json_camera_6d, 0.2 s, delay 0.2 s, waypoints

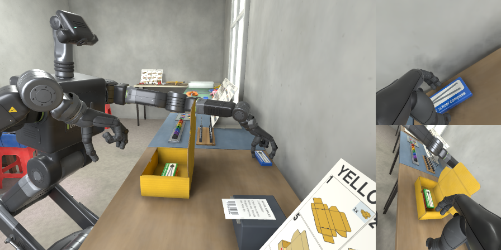R -214 67 589, 11 91 40, 63 -38 68, 60, tips 15 9 125, 24 85 125, 6 84 125, -10 40 66, -22 39 60. L 332 134 979, -1 96 28, -100 -1 0, 62, tips 15 -9 124, 23 -85 126, 6 -85 125, -10 -40 66, -21 -39 59. Base. Camera 421, 0 -96 -28
{"right": {"position": [-0.214, 0.067, 0.589], "rotation": [-0.773, -0.179, 0.609, 0.626, -0.375, 0.684], "gripper": 0.060, "thumb": [0.015, 0.009, 0.125], "index": [0.024, 0.085, 0.125], "middle": [0.006, 0.084, 0.125], "ring": [-0.010, 0.040, 0.066], "little": [-0.022, 0.039, 0.060]}, "left": {"position": [0.332, 0.134, 0.979], "rotation": [-0.004, 0.278, -0.961, -1.000, -0.007, 0.002], "gripper": 0.062, "thumb": [0.015, -0.009, 0.124], "index": [0.023, -0.085, 0.126], "middle": [0.006, -0.085, 0.125], "ring": [-0.010, -0.040, 0.066], "little": [-0.021, -0.039, 0.059]}, "base": [0.000, 0.000, 0.000]}

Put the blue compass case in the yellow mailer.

{"right": {"position": [-0.214, 0.067, 0.589], "rotation": [-0.773, -0.179, 0.609, 0.626, -0.376, 0.684], "gripper": 0.061, "thumb": [0.015, 0.010, 0.125], "index": [0.024, 0.084, 0.126], "middle": [0.006, 0.083, 0.125], "ring": [-0.010, 0.040, 0.066], "little": [-0.021, 0.040, 0.060]}, "left": {"position": [0.332, 0.139, 0.981], "rotation": [-0.018, 0.277, -0.961, -1.000, -0.009, 0.016], "gripper": 0.062, "thumb": [0.015, -0.008, 0.124], "index": [0.023, -0.084, 0.126], "middle": [0.006, -0.086, 0.125], "ring": [-0.010, -0.040, 0.066], "little": [-0.022, -0.040, 0.059]}, "base": [0.000, 0.000, 0.000]}
